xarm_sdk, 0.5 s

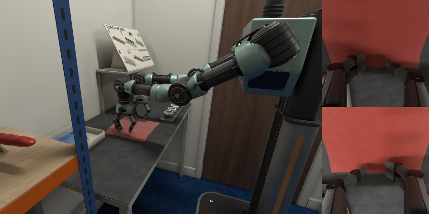R 643 -94 786, 0 0 -100, 100 1 0, 42, tips 0 -30 146, 12 29 146, -12 29 146. L 642 100 786, 0 1 -100, -100 -2 0, 42, tips 0 30 146, 12 -29 146, -12 -29 146. Base. Camera 195 818 1216, 31 -89 -34, -94 -34 3
right.set_servo_cartesian([643.4, -93.8, 785.5, -179.9, 0.1, 90.7])
right.set_gripper_position(280)
right.move_thumb(0.0, -29.8, 145.8)
right.move_index(11.5, 28.6, 146.4)
right.move_middle(-11.5, 29.2, 146.4)
left.set_servo_cartesian([641.7, 100.3, 785.9, 180.0, 0.5, -89.0])
left.set_gripper_position(281)
left.move_thumb(0.0, 30.0, 145.6)
left.move_index(11.5, -28.7, 146.4)
left.move_middle(-11.5, -29.0, 146.4)
base.move(0.0, 0.0, 0.0)

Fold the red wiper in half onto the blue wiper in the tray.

right.set_servo_cartesian([643.6, -93.4, 774.9, -180.3, 0.0, 90.6])
right.set_gripper_position(282)
right.move_thumb(0.0, -30.0, 145.7)
right.move_index(11.5, 28.7, 146.3)
right.move_middle(-11.5, 28.8, 146.3)
left.set_servo_cartesian([642.2, 100.2, 774.5, 180.4, 0.3, -89.1])
left.set_gripper_position(280)
left.move_thumb(0.0, 30.1, 145.6)
left.move_index(11.5, -28.8, 146.3)
left.move_middle(-11.5, -29.0, 146.1)
base.move(-0.1, 0.0, 0.0)
